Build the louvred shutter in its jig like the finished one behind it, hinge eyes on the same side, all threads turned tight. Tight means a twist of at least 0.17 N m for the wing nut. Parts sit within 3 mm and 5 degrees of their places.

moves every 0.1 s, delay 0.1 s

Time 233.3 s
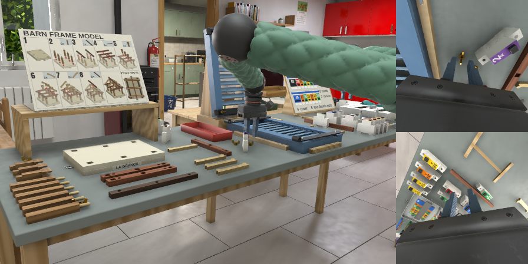C514 R683552666500600500400500496027e805507636 L554583581500600500411500454027e524491463

R500498498
L499498498
R498497498
R498497498
R499498498
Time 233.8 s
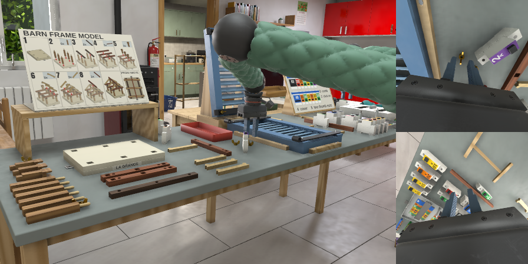C514 R682552666500600500400500496027e805507636 L554583581500600500411500454027e524491463

hold
hold
L500503498500499500494
L500509498500498499500
L500513499500498499500
L500514499500497500500
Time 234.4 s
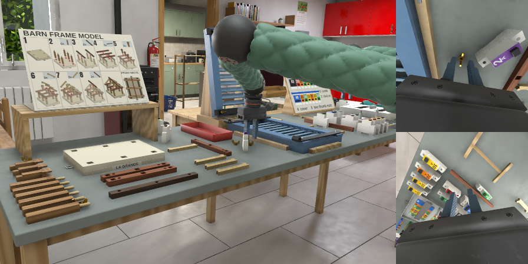C514 R682552666500600500400500496027e805507636 L554586581501600500412500452026e523493464

L501512499
L501510499501498500500
L500505498
hold
L500499499
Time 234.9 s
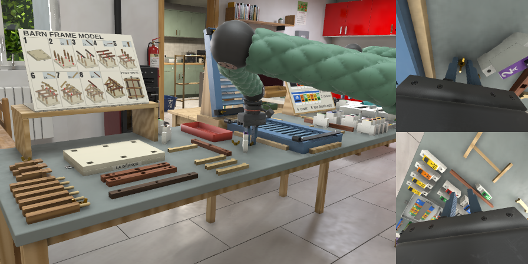C514 R682552666500600500400500496027e805507636 L554591581500600500414500449021e523495464

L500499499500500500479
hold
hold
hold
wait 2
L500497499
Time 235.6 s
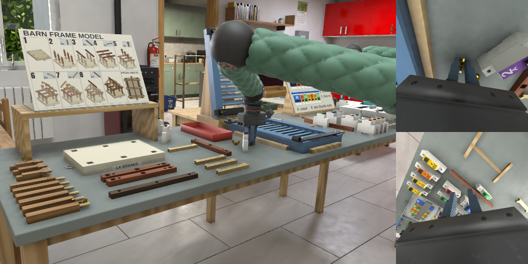C514 R682552666500600500400500496027e805507636 L554591581500600500414500449014e523495464

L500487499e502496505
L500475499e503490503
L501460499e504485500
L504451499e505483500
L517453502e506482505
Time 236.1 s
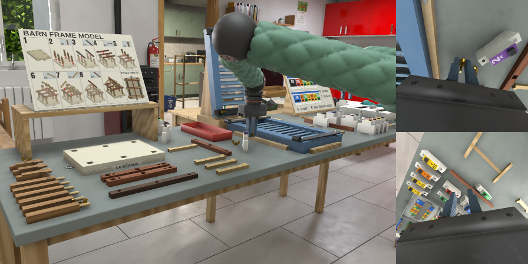C514 R682552666500600500400500496027e805507636 L555576581500600500414500449015e524488462

L532464505500499500500e508484517
L544480507499498500500e509488526
L551492508500498500500e511491532
L554499509500498500500e512493536
L555499508500498499500e513494537
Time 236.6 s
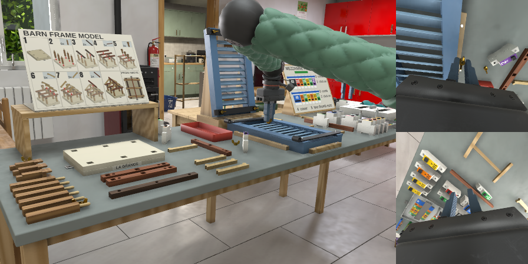C514 R682552666500600500400500496027e805507636 L578567586500600500415500447014e529480473

L554499508500498499500e514494538
L554498508501498500500e516494539
L555498508500498500500e518495541
L555499508500497499500e520496541
L553499508e522496541
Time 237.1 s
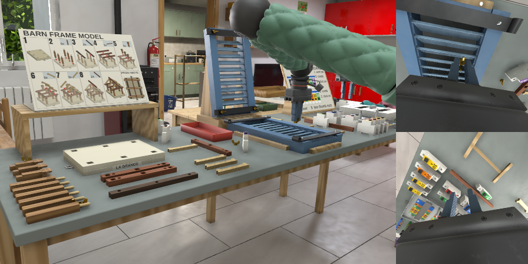C514 R682552666500600500400500496027e805507636 L606567591500600500418500443014e538475491

L554499509501498500500e524496542
L555499508500498500500e526496543
L554499508500498500500e527498542
L553500508500498499500e527499540
L548503507501498499500e527501537
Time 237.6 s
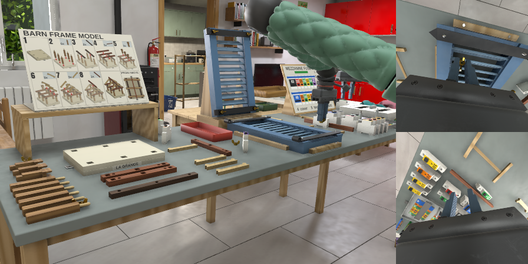C514 R682552666500600500400500496027e805507636 L635567597500600500420500440014e551470512

L530510504
L515515501
L504511499
hold
hold
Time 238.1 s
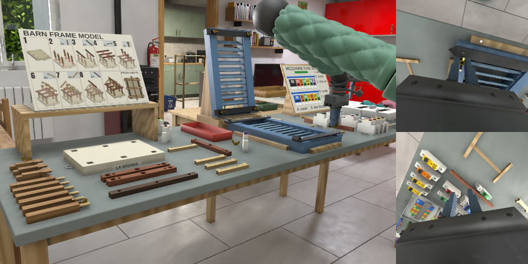C514 R682552666500600500400500496027e805507636 L643573599501600500421501439014e556472519

hold
L504500494
L507502490
L506502491
L503501494
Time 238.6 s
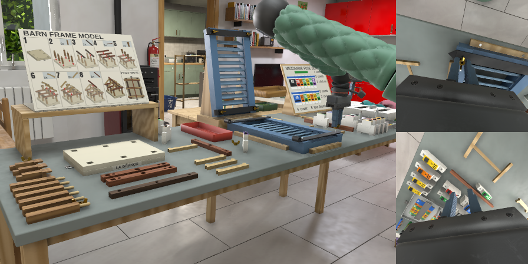C514 R682552666500600500400500496027e805507636 L646573597500600500420501439014e556472519

L501501498
L499502500
L498503500
L498502500
L499502499
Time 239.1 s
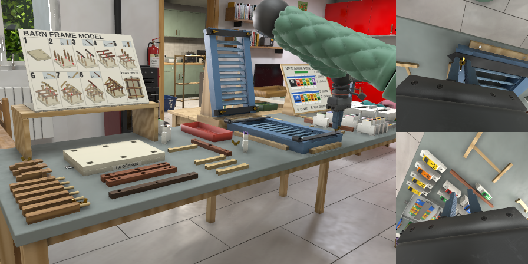C514 R682552666500600500400500496027e805507636 L645575597501600500421501439014e556473520

L501502498500503500500
L501501498500523500500e499511506
L501500498500544500500
L501500498500555500500e493523505
L500500498500554500500
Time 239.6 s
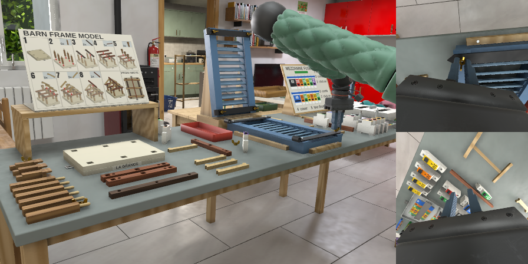C514 R682552666500600500400500496027e805507636 L645576597500600500401500486014e554477520

L500498498500535500500
L500496498499514500500
hold
hold
L500498498
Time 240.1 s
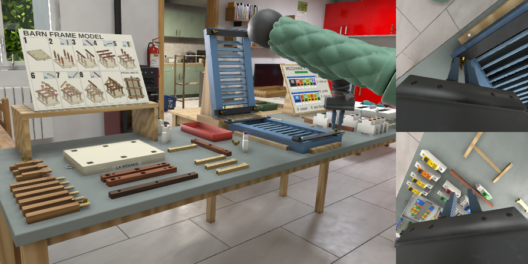C514 R682552666500600500400500496027e805507636 L645576597500600499402500517014e553481521

hold
hold
hold
L500499499
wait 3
L500499499501500500510
L500499499501500500509
hold
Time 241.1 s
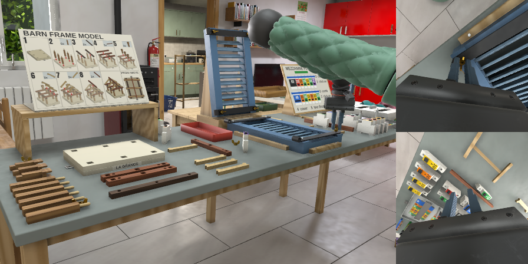C514 R682552666500600500400500496027e805507636 L645576597500600500402500518023e553481521

hold
L500498498
L499490498
L498479498500499499504
L485477496500495500500
L465486494500489500500e484497477
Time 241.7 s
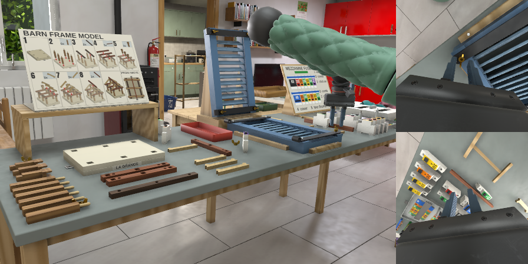C514 R682552666500600500400500496027e805507636 L643570596500600500401500515027e551478517

L451494493500485500500e478501470
L446497493500483500500e476505468
L444498493500482500500e477506467
L445498492500482500500e480505468
L446498492500483501500e481506469
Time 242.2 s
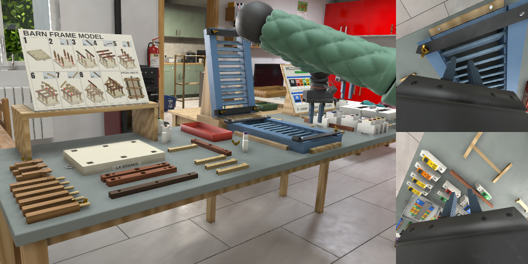C514 R682552666500600500400500496027e805507636 L616569592501600500401501484027e539478497

L447497492500483501500e483507471
L446498492500483500500e485507472
L444497493500482500500e486507471
L446497493500483500500e488507474
L446498493500483501500e489508476
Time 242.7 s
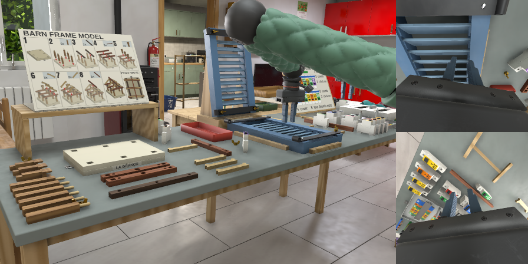C514 R682552666500600500400500496027e805507636 L587568588501600500411500455027e531480479

L446498492500483501500e490508478
L447498492500483501500e491508479
L446497493500483500500e493507482
L446498492500483500500e494508484
L446499492500483501500e494508486
